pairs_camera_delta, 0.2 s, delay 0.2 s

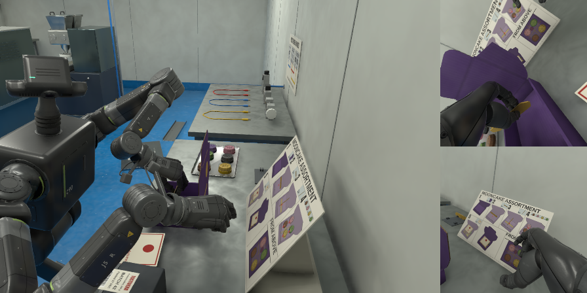R -9 181 761, 21 58 79, 95 -32 -2, 48, tips 15 4 125, 15 90 126, 6 44 74, -10 41 66, -21 39 60. L -142 143 1001, 13 72 69, -99 5 13, 0, tips 15 -40 124, 24 -53 125, 6 -54 125, -10 -42 56, -22 -41 51. Base. Camera 656, 2 -91 -42

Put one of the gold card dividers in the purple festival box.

R: position x=+0 y=+0 z=+0 grip=+1 thumb thumb_x=+0 thumb_y=+0 thumb_z=+0 middle middle_x=+0 middle_y=+0 middle_z=+0 ring ring_x=+0 ring_y=+0 ring_z=+0 little little_x=+0 little_y=+0 little_z=-1 | L: position x=+2 y=+5 z=+0 rotation rx=-2.8 ry=-2.4 rz=+0.5 thumb thumb_x=+1 thumb_y=-10 thumb_z=-4 index index_x=-1 index_y=+5 index_z=-2 middle middle_x=-1 middle_y=+5 middle_z=-2 ring ring_x=+0 ring_y=+0 ring_z=+0 little little_x=+0 little_y=+0 little_z=+0 | base forward=+0 left=+0 turn_left=+0.0
